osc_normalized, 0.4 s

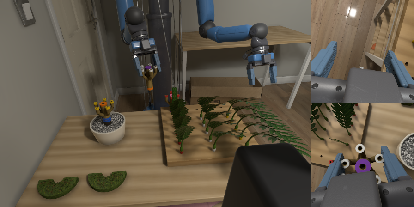R 570 -129 963, 52 16 -84, 31 -95 0, 70. L 554 383 855, 50 2 -87, 3 -100 0, 94. Base. Camera 1266 -165 1264, -84 6 -55, 11 99 -6

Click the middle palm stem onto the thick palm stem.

[0.001, -0.585, 0.066, -0.011, 0.008, 0.200, -0.27, 0.000, 0.000, 0.000, 0.000, 0.000, 0.000, -1.00, 0.000, 0.000, 0.000]
